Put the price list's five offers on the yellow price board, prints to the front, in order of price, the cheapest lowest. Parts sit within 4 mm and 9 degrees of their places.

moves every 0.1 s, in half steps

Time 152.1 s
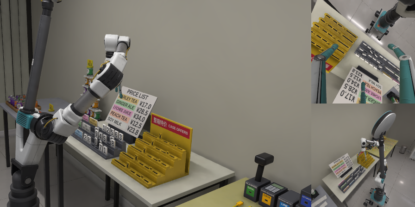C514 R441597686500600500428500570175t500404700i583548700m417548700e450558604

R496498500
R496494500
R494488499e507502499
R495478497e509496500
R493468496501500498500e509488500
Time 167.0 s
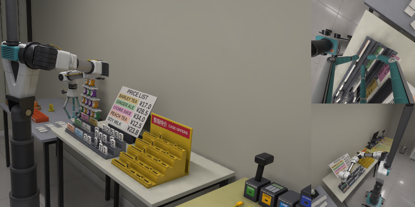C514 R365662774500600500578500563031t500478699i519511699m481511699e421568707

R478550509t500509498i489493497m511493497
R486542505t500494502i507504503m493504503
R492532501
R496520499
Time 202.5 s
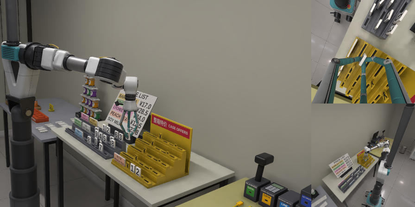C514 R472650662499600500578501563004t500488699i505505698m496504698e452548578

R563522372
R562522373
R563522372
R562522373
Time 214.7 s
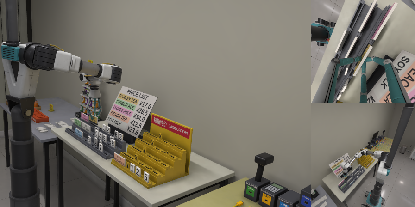C514 R403658768500600500578500563004t500488699i506504698m497504699e443568687

R529402449
R549426419e564458420
R563454397e568466401
R571482383
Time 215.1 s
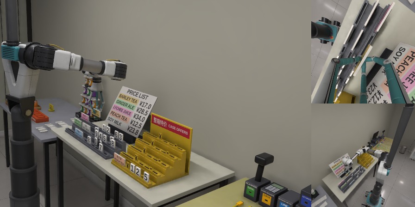C514 R409646760500600500578500563004t500488699i506504698m497504699e452562677

R575500379m510489494
R576508377
R575512376
R574512377e539492364
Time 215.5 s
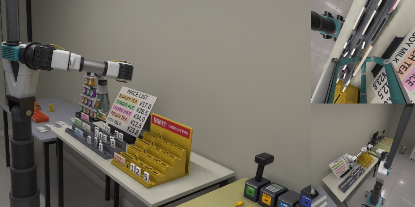C514 R423646739500600500578500563003t500488699i506504698m496504699e461561656

R575512379e531488360
R575512379e523486361
R576514377497500500500i491492496e514486363
R575514376e507484359
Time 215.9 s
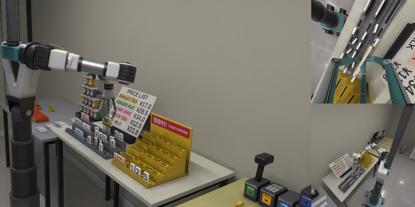C514 R435649719500600500578500563003t500488699i506504698m496504699e465559635

R576512377
R575512376
R576512377
R576512377
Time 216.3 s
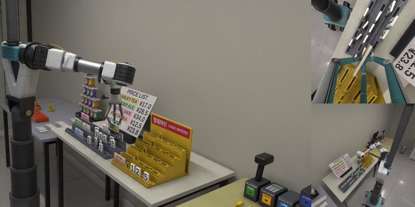C514 R448651700499600499578501563003t500488699i506504698m497504699e464556613

R576512377m509489495
R576514377497500500500
R576514377
R574520380
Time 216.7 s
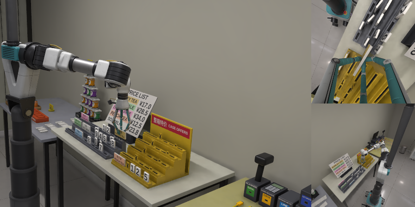C514 R460654680499600499578502563003t500488699i506504698m496504699e460553594

R569528387
R556542407
R541552433
R522550461
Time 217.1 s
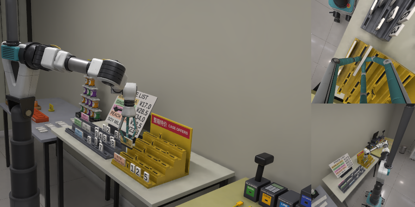C514 R469659666499600499578502563003t500488699i506504698m496504699e455551583

R509542482
R500526493t499512496i492492496
hold
hold
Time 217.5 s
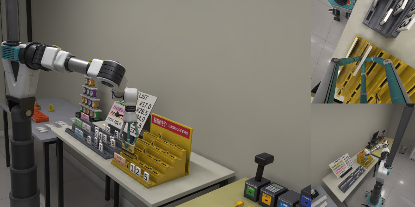C514 R472666662499600498578502563003t500488699i506504698m496504699e455552583

hold
hold
R498506499502502501500
R498512499
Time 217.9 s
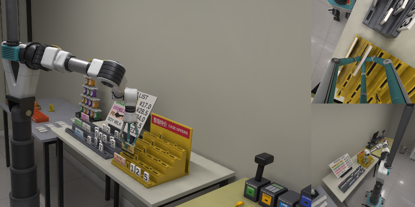C514 R472666662499600499578502562003t500488699i506504698m496504699e455552583

R500520497502502501500
R500520497502502501500
R498520499
R497518500
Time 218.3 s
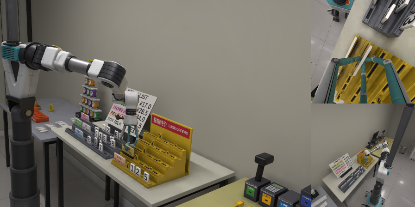C514 R472670662498600499579502562003t500488699i506504698m496504699e455552584

R497518500t499512495i493492496m508488495
R497516500
R496516502
R495512504
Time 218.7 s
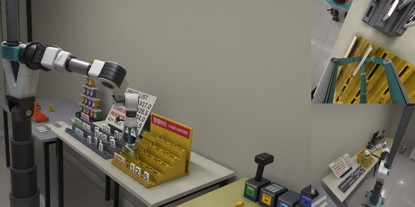C514 R473673662498600499579502561003t500488699i505503698m496503699e456553585

R495508504t499513496i495493497
R496504502
hold
hold
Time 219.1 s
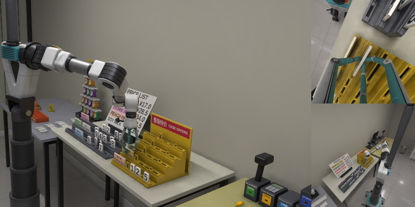C514 R472674662498600499579502562004t500487699i506504698m496503699e456554586

R496498502t499510497i496495498m506492496
Rt500503499i499498499m502497499
Rt500499500i501500500m499500500
R496496502t500499500i501501500m499500500
R496494502t500499500i502501500m498501500
R496490499t500498500i502501500m498501500
R496476499t500494500i506503500m493503500
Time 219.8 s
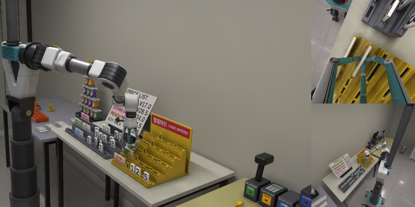C514 R472674662498600499579502562009t500485699i508505698m494505699e456554586

R496460502t500493500i508505501m489505500
R490440513t500496500i507504501
R480426530t500501500i505502501
R461428558t500502500
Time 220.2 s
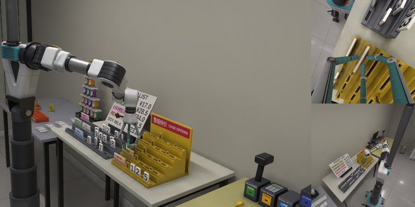C514 R471666664498600500579502561027t500479699i516509699m483510699e455552584

R446436587i501501500e522504544
R433454607e533508573
R427468618501500498500e535514590
R425478621
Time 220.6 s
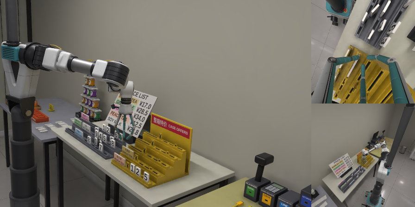C514 R462658679498600500579502562027t500480699i517510699m483510699e459553594

R424482623501498498500
R422482625
R422482625
R421484626501500498500
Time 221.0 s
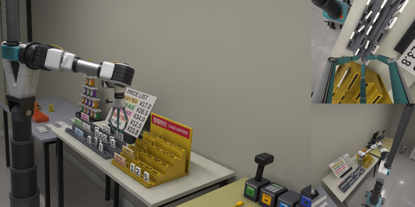C514 R451655699499600500578501562027t500480699i517510699m483510699e464557612

R422484625e510514626
R421484623501500498500
R421484623
R422486622501498498500
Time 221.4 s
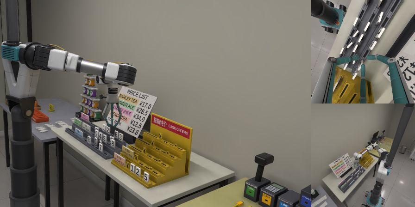C514 R439653719499600500578500562027t500480699i517510699m483510699e465560633

R427490618
R435502604
R446512584
R463522555
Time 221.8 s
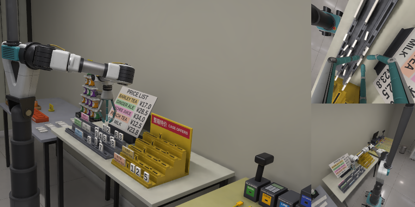C514 R429653736500600500578500563027t500480699i517510699m483510699e461563652

R478526529e489512531
R490520510
hold
hold
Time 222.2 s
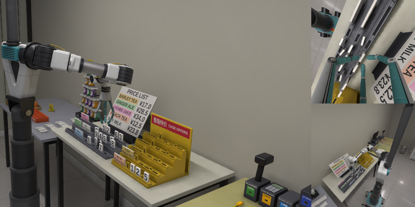C514 R427657740500600500578500563027t500480699i517510699m483510699e460565656

R498500499
hold
hold
R497508498
R497518498
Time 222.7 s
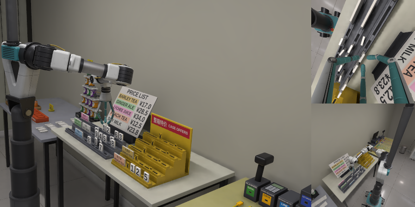C514 R427657740500600501578500563027t500480699i517510699m483510699e460565656

R497534498
R497542498t500502500i499499500m502499500
R498538499t500504500i497498500m504498500
R497528500500500500500t500504500
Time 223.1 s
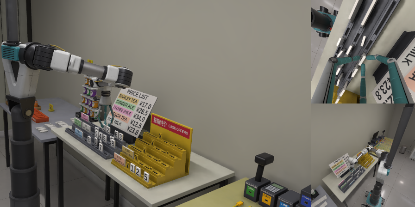C514 R427663739500600500578500563023t500482699i516509699m485509699e459568656

R497516500t500504500i497498500m504498500
Rt500504500i497498500m503498500
Rt500504500i497498500m503498500
Rt500504500i497498500m503498500
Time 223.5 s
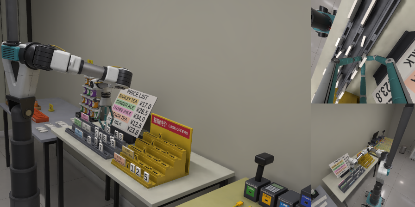C514 R427666739500600500578500563013t500488699i512507699m489507699e459569657

Rt500499500i497498500m504498500
R497494500i496498500
R497480500i501500500m504497500
R497464500m504497500
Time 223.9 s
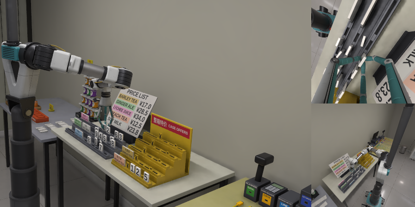C514 R427665739500600500578500563010t500486699i509506699m492505700e459569657

R497438498m504497500
R500418493t500504499i495497499m503498498
R514402475t500508497i489494496m507495496e521446466
R529402449t500512496i485492494m511492494
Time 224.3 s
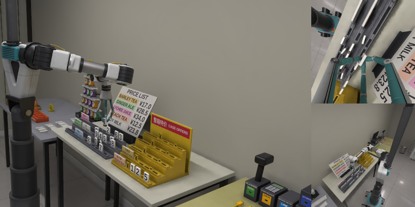C514 R428652738500600501578500563005t500487699i506504698m496504699e461564654

R548422421i491494496
R562450396m510491495
R571476383i493493497
R576492377497500500500i490493496m511492495
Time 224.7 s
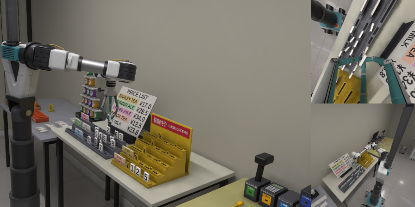C514 R438644722500600501578500563004t500488699i506504698m496504698e465557638

R576500377
R576504377e496480364
R576504377e489476363
R578506376
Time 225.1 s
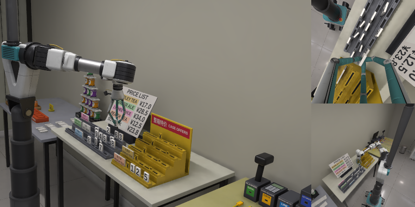C514 R451645702500600500578500563004t500488699i505504698m496504698e465555616

R576506374
R576506374497500500500
R578504376
R576504377
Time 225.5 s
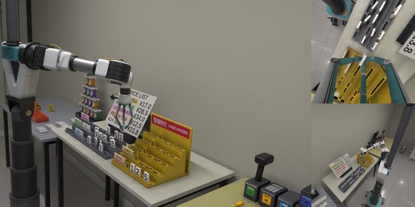C514 R462646685499600499578501563004t500488699i505504698m496504698e461551597

R576506377
R576506374
R576506374
R576506374
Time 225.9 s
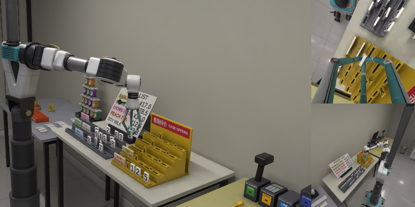C514 R476648663499600499578501563004t500488699i505504698m496504698e454548581

R578510375
R575516379
R569536387
R560556402
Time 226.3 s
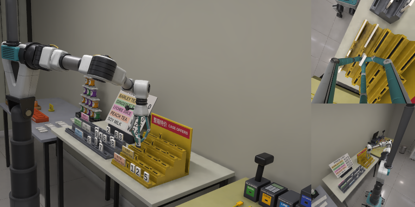C514 R488652644499600499578501563004t500488699i505504698m496504698e447545571

R542574432
R523580460
R509570482
R500552493
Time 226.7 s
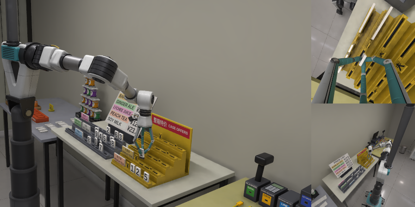C514 R493664637499600499578502563004t500488699i505504698m496504698e448546571

R497530498
hold
hold
hold
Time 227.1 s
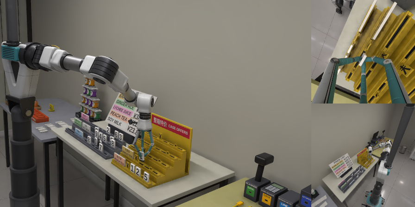C514 R493667637499600499578501563004t500488699i505504698m496504698e449546572

hold
hold
hold
R496496502
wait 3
R498500496507500508500
R500504493513500513500
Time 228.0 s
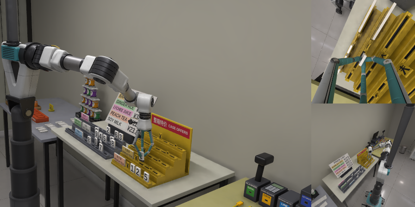C514 R493667638498600499578502563004t500488699i505504698m496504698e449546573

R502506491516500515500m510491495
R502508491516500512500
R502508494511500509500
R498508496508500506500
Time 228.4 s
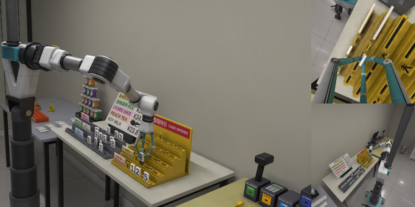C514 R493669637491599508578502563004t500488699i505504698m496504698e448546572

R497510498
R496512499
R496516499
R497516500
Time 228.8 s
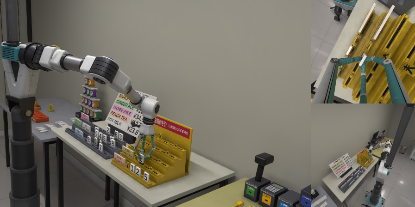C514 R493671637490599510578502563004t500488699i505504698m496504698e449547573

R497514500
R497512500
hold
hold
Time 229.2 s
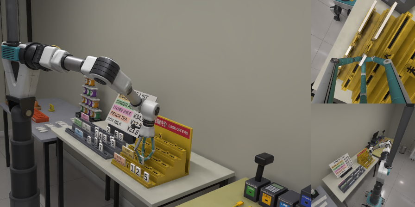C514 R493673637490599510578502563004t500488699i505504698m496504698e449547574

hold
Rt500507498i492495497m507494497
R496496499t500502499i497498499m503498499
Rt500499500i501500500m499500500
Rt500499500i501501500m499500500
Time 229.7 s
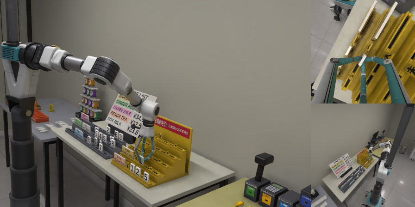C514 R493673637490599510578502563006t500486699i506505698m495504699e449547574

R497494500t500499500i502501500m499501500
R497490500t500498500i502501500m498501500
R497474500t500494500i507503500m493504500
R493458502t500493500i509504501m489505500
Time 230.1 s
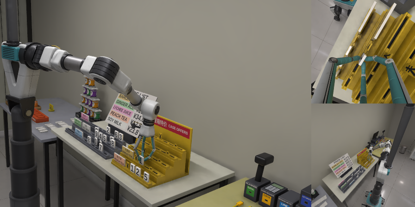C514 R493672637490599510578502563013t500483699i509506698m492506699e449547573

R481438515500502497500t500496500
R462428534t500500501i504502501m495502501
R435434561500506493500
R411452583501508488500t500501500
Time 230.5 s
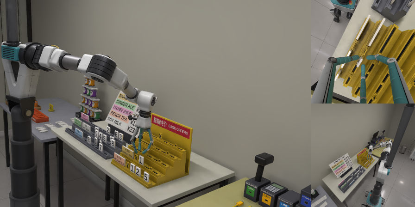C514 R489663641491599510578501562027t500479700i517510699m483510700e447544570

R396474599502512484500
R389490606502514481500
R385498611503516480500
R382502611505516481500i501500500
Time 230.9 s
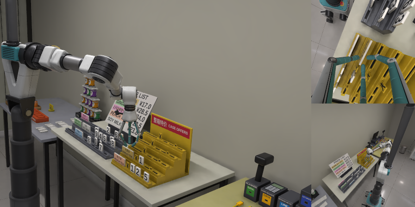C514 R471660659503599510583492556027t500480699i517510699m483510700e448546572

R382504611505516481500
R382504611505516481500e546546578
R382504611507516480500e547552599
R384502613507516480500e549556618
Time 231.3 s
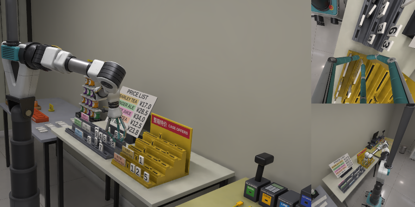C514 R454662677515598511586482548028t500480699i518510699m483510700e455553584

R383502610507516480500e545562635
R383504610507516480500
R385510608507516480500
R391518603506514482500
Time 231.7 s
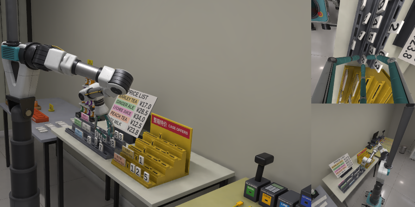C514 R437663694526596512587471540028t500480699i518510699m483510700e462564608

R409534586505512486500
R430548565504508491500e487564609
R458550538e487544563
R477544517
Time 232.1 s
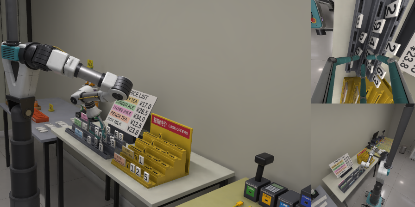C514 R427670705532594513587466536028t500480699i518510699m483510700e461576629

R491528506
hold
hold
R497500500
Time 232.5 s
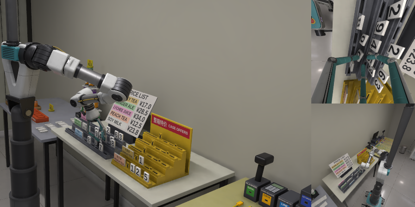C514 R427673705532594513587466536028t500480699i518510699m483510700e460578630

hold
hold
R496504499
R497512498
R497522498
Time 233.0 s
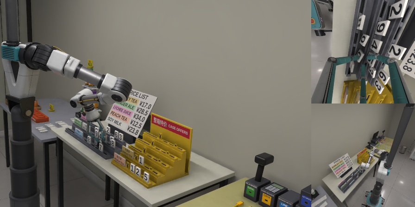C514 R427674705532594513587466536028t500480699i518510699m483510700e460579630

R497528498t500502500i498499500m503498500
R496526499t500505500i496498500m505497500
R497520500i496498500m505497500
R497510500t500505500i496498500m505497500
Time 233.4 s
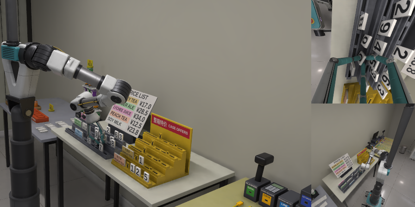C514 R426678705532594513587466536018t500485699i514508699m488507700e459581630

Rt500505500i496498500m505497500
Rt500505500i496498500m505497500
Rt500499500i496498500m501499500
Rt500499500i496497500
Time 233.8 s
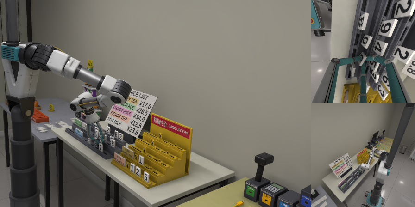C514 R426679705532594513587466536011t500486700i510506700m491506700e459581630

R497494500i495497500
R497482500i495497500
R497464500i495496500
R497440500t500504499i497498499m504498499e513468490
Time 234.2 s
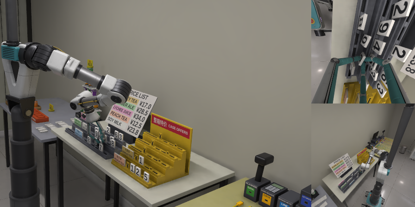C514 R426677705532594513587466536009t500485700i506504700m491505700e459581630

R500418497t500508497i494495496m509495496
R512404481498496503500t500512495i489492493m513492494
R526400462492490507500t500512496i488491494m511492495
R541416440488482516500
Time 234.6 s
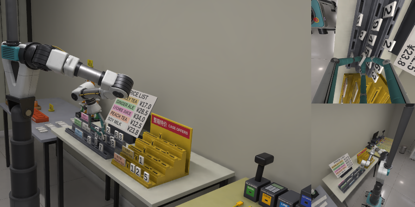C514 R429662702529595512586468539004t500488699i504504699m495504698e462573625

R550436428484474521500
R558458421482468527500
R560472418484466528500
R565482411487470527500
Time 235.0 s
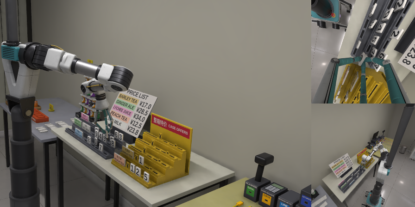C514 R436656690516598508583482553004t500488699i504504699m495504698e462560606

R568488404490476523500i489490495m509492496
R575490396
R581490391495492506500
R586490387i488492494m512493495
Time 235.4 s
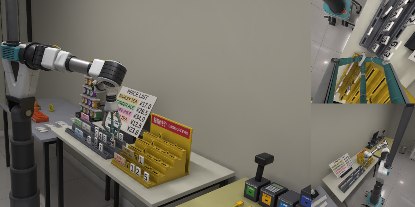C514 R448654675505600505578493562003t500487699i504503699m495504699e456552586

R589490387
R592492389
R595492392
R597492396
